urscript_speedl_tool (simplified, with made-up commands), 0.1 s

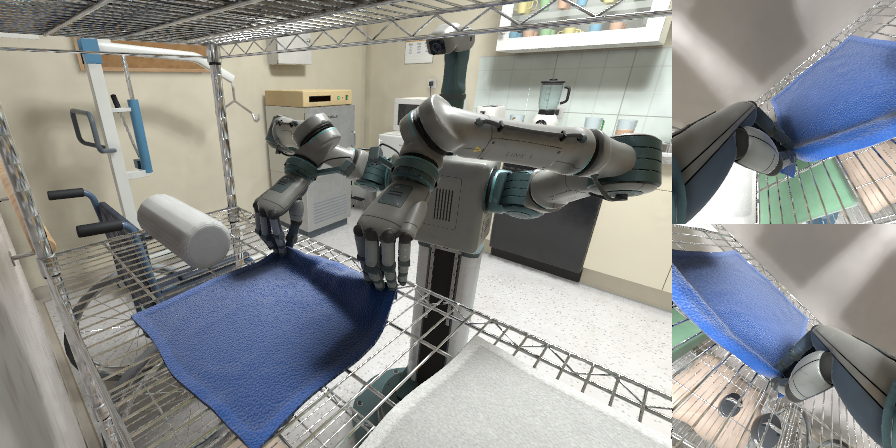R -101 287 588, -3 100 -3, -66 -5 -75, 2, tips 15 35 124, 22 53 121, 3 51 125, -13 53 119, -28 52 107. L 53 251 424, -3 100 -4, 62 5 79, 0, tips 15 -39 123, 21 -53 121, 4 -52 124, -12 -48 120, -28 -50 106. Camera 1284, 0 38 93, 100 1 0

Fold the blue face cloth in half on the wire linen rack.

right: speedl(in_tool([-0.019, 0.082, -0.130, 0.00, 0.00, 0.00]), a=5)
right: rq_move(255)
right: set_thumb([0.009, 0.082, -0.013])
right: set_index([0.000, 0.000, 0.000])
right: set_middle([0.000, 0.000, 0.000])
right: set_ring([0.000, -0.032, 0.000])
right: set_little([0.000, 0.000, 0.000])
left: speedl(in_tool([0.000, 0.000, 0.000, 0.00, 0.00, 0.00]), a=5)
left: rq_move(255)
left: set_thumb([0.000, 0.000, 0.000])
left: set_index([0.000, 0.000, 0.000])
left: set_middle([0.000, 0.000, 0.000])
left: set_ring([0.000, 0.000, 0.000])
left: set_little([0.000, 0.000, 0.000])
